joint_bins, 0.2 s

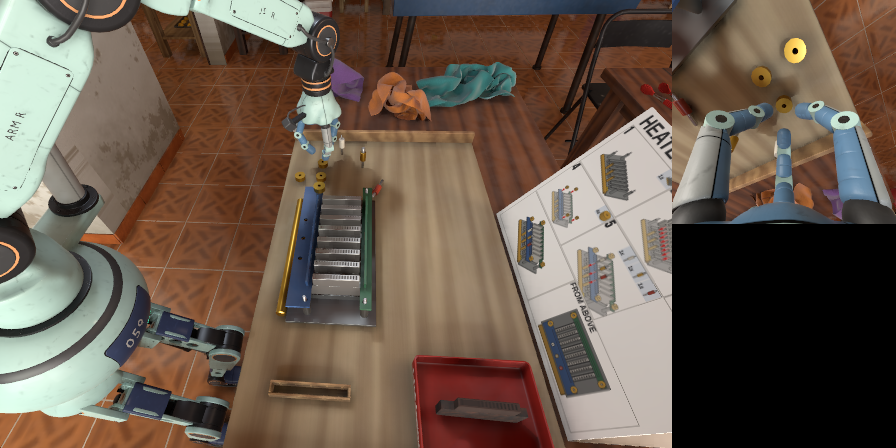R joints -43 34 82 -9 57 -67, 403 386 69, 0 -1 -100, -41 91 -1, 31, tips 0 -23 146, 20 12 146, -21 12 147. Torso joints 217. Base. Camera 488 -250 566, -6 63 -77, 100 5 -3

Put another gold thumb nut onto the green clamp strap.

128 131 128 128 125 124 55 128 128 128 128 128 128 128 128 128 128 128 128 128
